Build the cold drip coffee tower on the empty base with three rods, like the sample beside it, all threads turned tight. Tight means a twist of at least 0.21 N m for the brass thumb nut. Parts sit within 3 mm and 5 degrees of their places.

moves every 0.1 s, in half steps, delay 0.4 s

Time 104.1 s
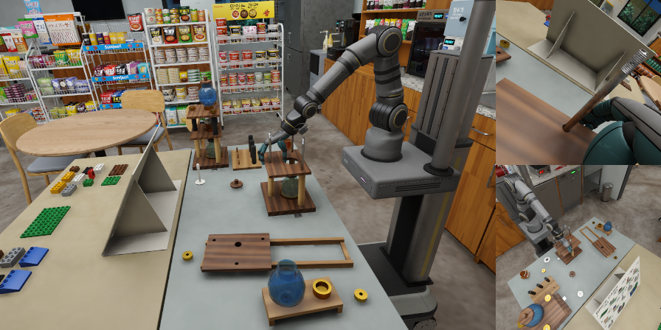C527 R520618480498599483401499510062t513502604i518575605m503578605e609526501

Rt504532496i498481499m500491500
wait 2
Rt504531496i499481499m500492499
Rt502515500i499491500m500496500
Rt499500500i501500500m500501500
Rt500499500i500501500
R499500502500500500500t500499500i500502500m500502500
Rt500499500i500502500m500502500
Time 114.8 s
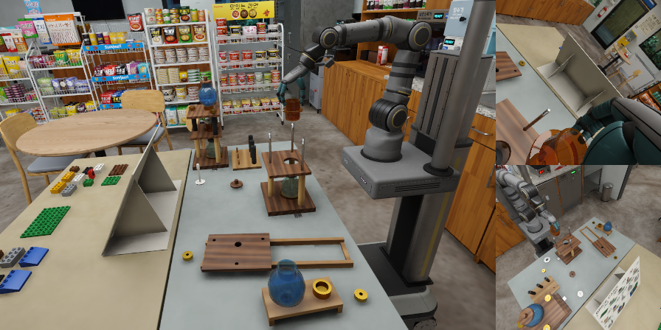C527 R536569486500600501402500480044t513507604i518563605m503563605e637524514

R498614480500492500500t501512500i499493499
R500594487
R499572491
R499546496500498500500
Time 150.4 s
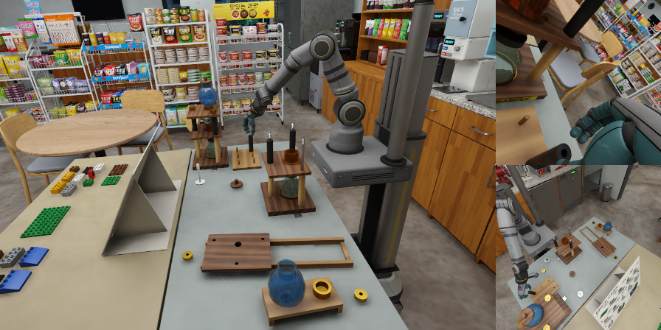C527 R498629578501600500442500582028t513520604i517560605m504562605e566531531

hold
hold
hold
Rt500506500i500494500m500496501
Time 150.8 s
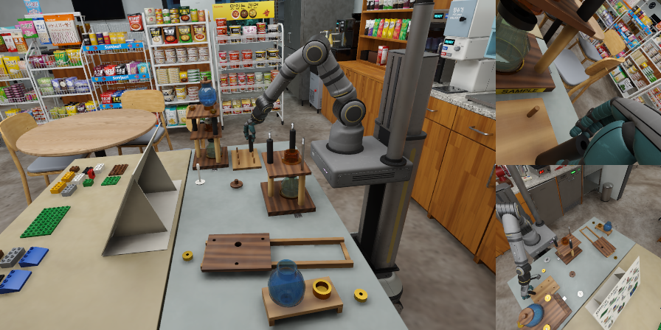C527 R498636578501600500442500582032t513517605i517561606m504562605e562533529

hold
Rt500506500i500494500m500495500
Rt500505500i500494500m500494500
Rt500505500i500494500m500494500
Ri500494500m500495500
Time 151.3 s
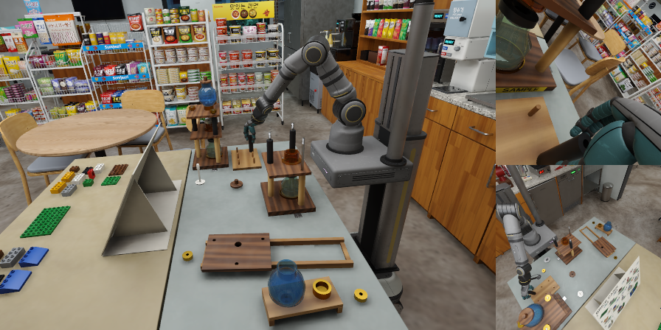C527 R498636578500600500442500582026t513520605i517558606m504559606e562533529

Rt500501500i500497500m500494500
Rt500504499i500497499m500498499
Rt500508498i500495498
Rt501512496i500493497m500498498
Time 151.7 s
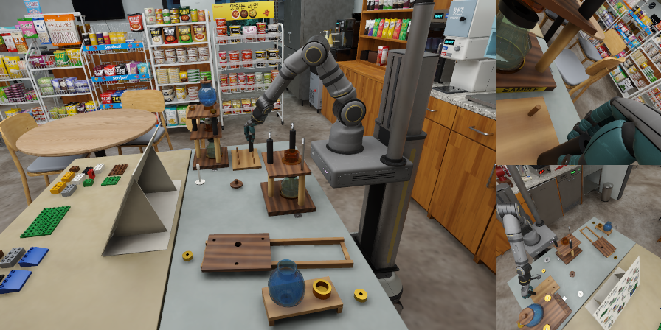C527 R498636578500600500442500582016t513524605i517553606m504554606e562533529

R498490499
R498468499t501511497m500496498
R499440497
R502414494
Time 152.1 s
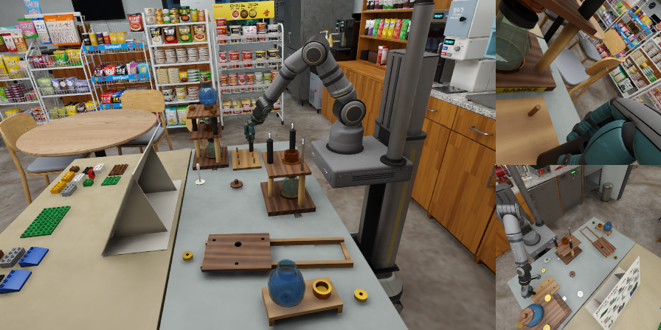C527 R498636578500600500442500582014t513525605i518551605m504553606e562533529

R506402483500496500500
R514402465500490500500
R523410440500484500500
R531418418500478500500
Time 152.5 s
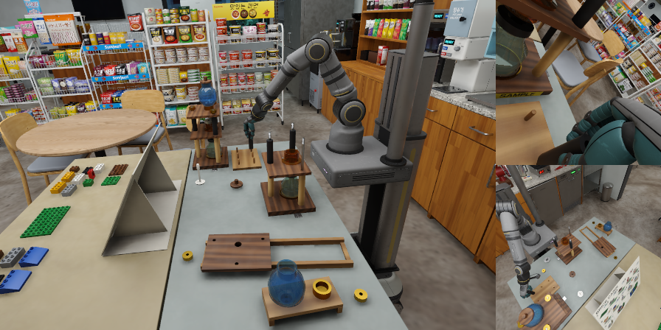C527 R498631578500600500443500582014t513525604i518551605m503553605e565532530

R536422398500474500500
R539424389500472500500
R543426384500470500500
R544426382498470499500
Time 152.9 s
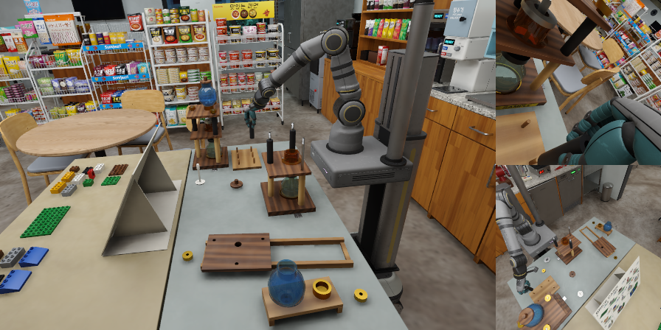C527 R501613570500600500437500577014t513525604i518551605m503553605e583525530

R544426382499468497500
R542424381499468497500
R542424381499468497500
R542424381498470499500
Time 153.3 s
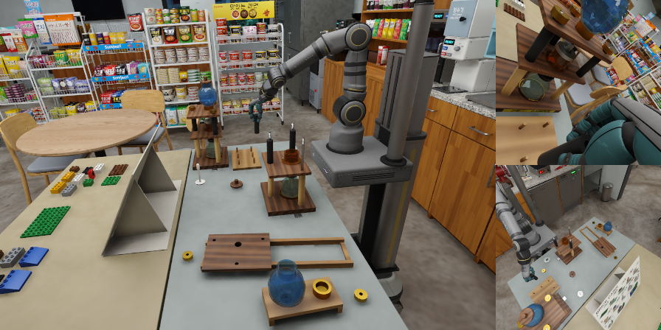C527 R508601551499600501425499566014t513525604i518551605m503553605e602524530

R542424381498470499500
R542424381498470499500
R542424381499468497500
R542424381499468497500e508506524
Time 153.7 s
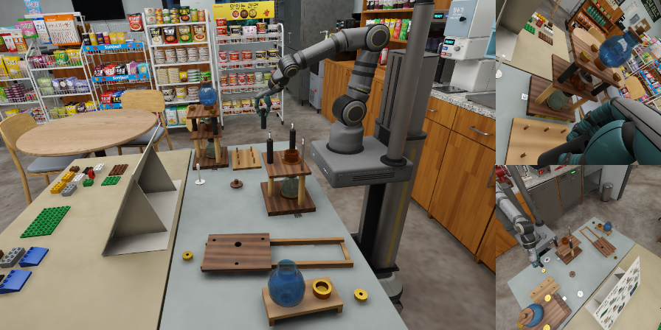C527 R515589532500600501415499552014t513525604i518551605m503553605e615526532

R541428383501470498500
R539436389500472500500
R536450398498474499500
R534468404498474499500
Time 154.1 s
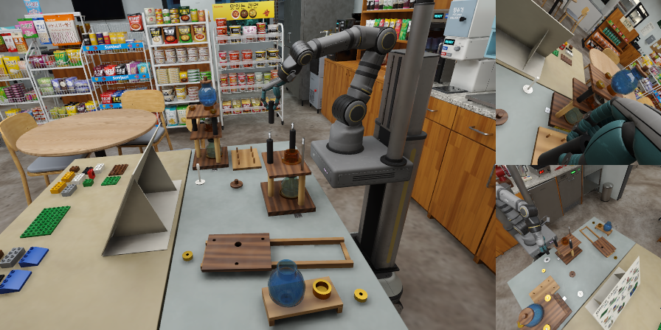C527 R522576513500600500407500536014t513525604i518551605m503553605e620528536

R534486402498474499500
R538500391498470499500
R542508379500468500500
R544514375500468500500
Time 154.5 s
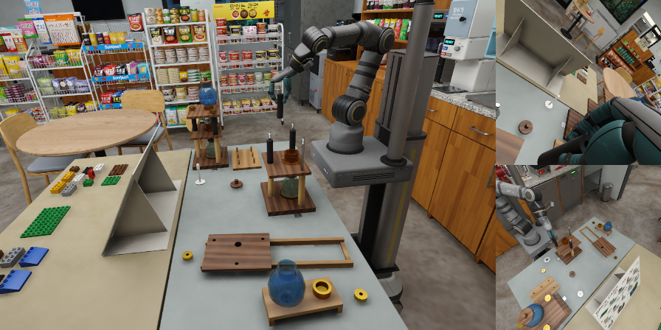C527 R529567495500600501402500522014t513525604i518551605m503553605e619528537

R541516383498470499500
R535514400499474497500
R529512423499480497500
R520508443498484499500
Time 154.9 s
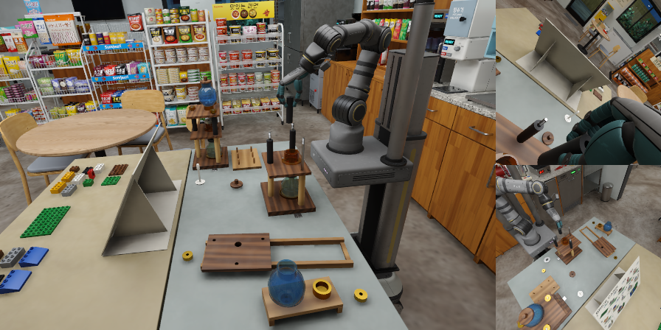C527 R536568476499600501400499505014t513525604i518551605m503553605e615527535

R513504464498490499500
R507502481
hold
hold
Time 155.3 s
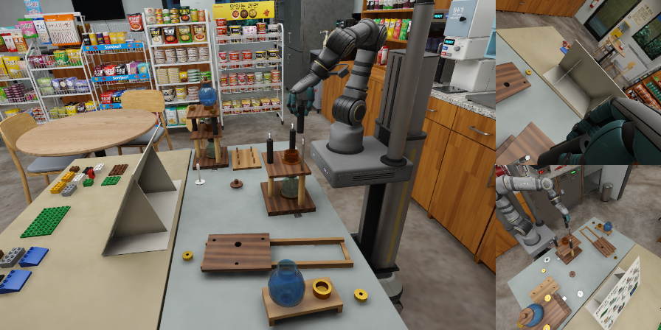C527 R541570462500600501400500492014t513525604i518551605m503553605e610525532

hold
hold
hold
hold
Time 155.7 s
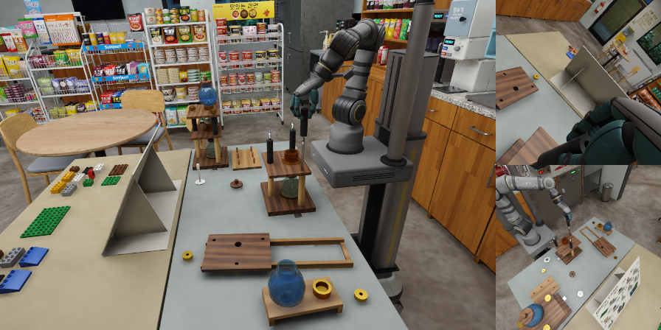C527 R542570459500600500401500490014t513525604i518551605m503553605e609525532

R495498502
hold
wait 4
R500502500503500499500
R500504500
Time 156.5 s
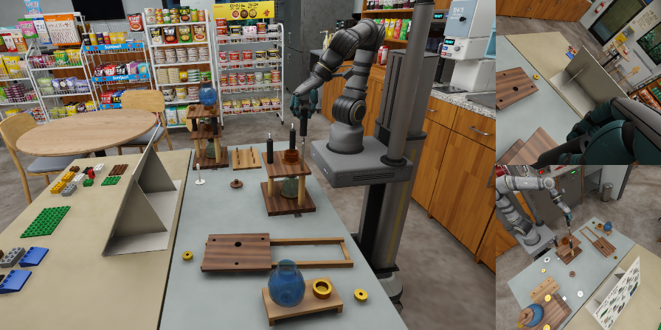C527 R542570459500600500401500490014t513525604i518551605m503553605e609525532

R498508499
R497510501
R497510501
R497510501
R497510501
R497510501
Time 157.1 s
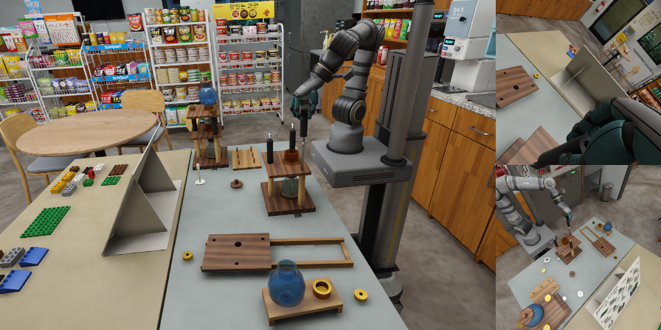C527 R542571459501600501401501490014t513525604i518551605m503553605e609525531

hold
hold
hold
hold
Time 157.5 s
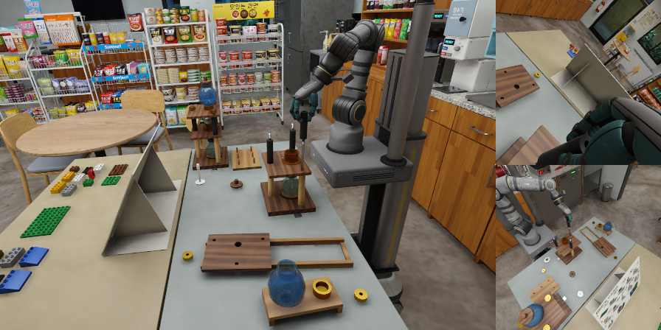C527 R542573459501600501401501490014t513525604i518551605m503553605e609525531

R499514502
R499532502
R499556502
R499572502
R499584502
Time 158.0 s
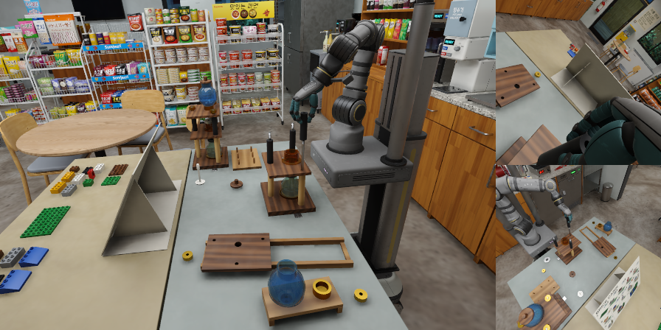C527 R542574459501600501401501490014t513525604i518551605m503553605e609525531

R497588501
R497582503
R497570503
R499554502
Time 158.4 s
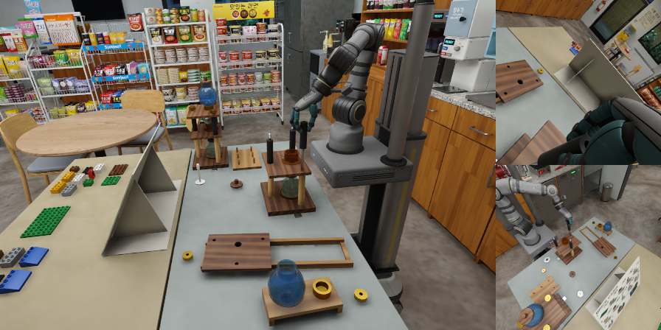C527 R542584459501600501401501490014t513525604i518551605m503553605e608524530

R499540502
R499530502
R497522501
R497514501
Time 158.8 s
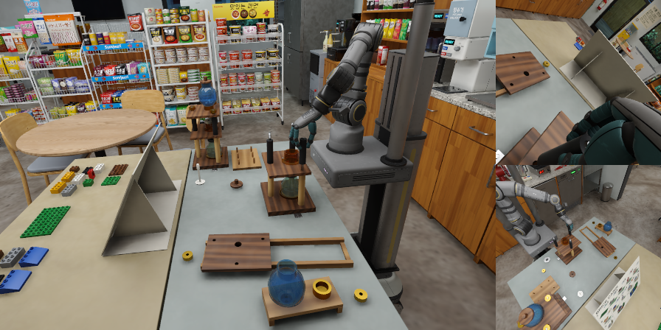C527 R542597459501600501401501490014t513525604i518551605m503553605e606524528

hold
R499504502
hold
hold
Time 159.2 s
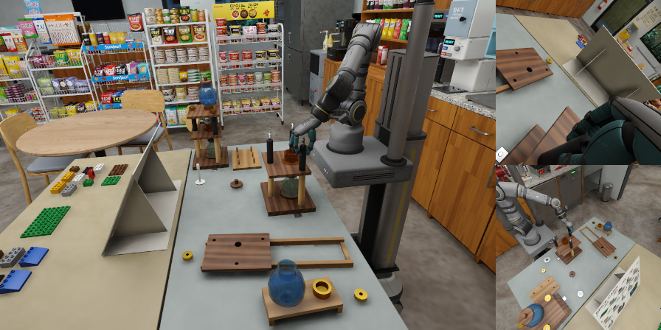C527 R542601459501600501401501490013t513525604i518551605m503553605e604524527

hold
hold
hold
hold
hold
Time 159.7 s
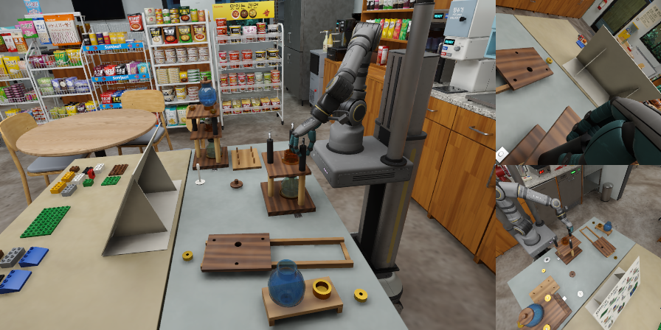C527 R542601459501600501401501490013t513525604i518551605m503553605e604524527

hold
hold
hold
hold
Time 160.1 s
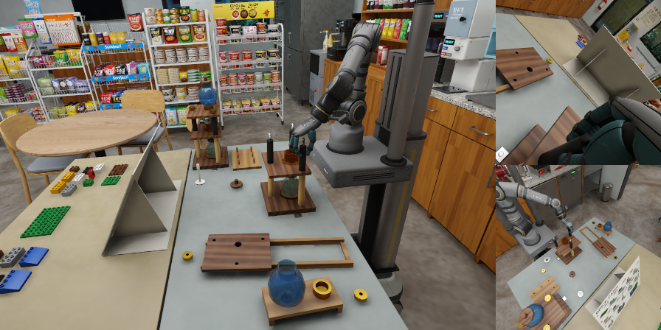C527 R542601459501600501401501490013t513525604i518551605m503553605e604524527

hold
hold
hold
hold
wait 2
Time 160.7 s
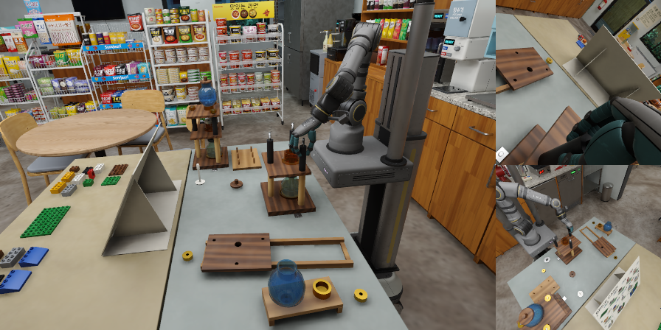C527 R542601459501600501401501490013t513525604i518551605m503553605e604524527

R497500501
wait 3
R497500501
hold
hold
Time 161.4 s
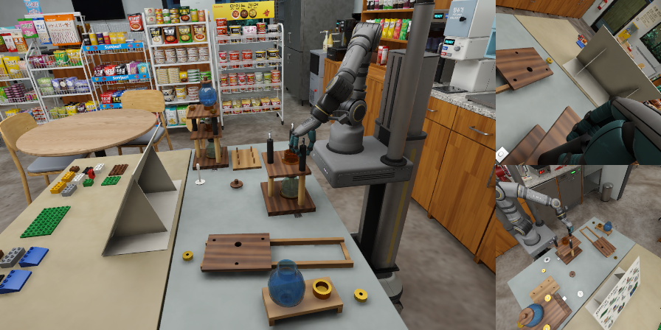C527 R542601459501600501401501490013t513525604i518551605m503553605e604524527

hold
hold
hold
hold
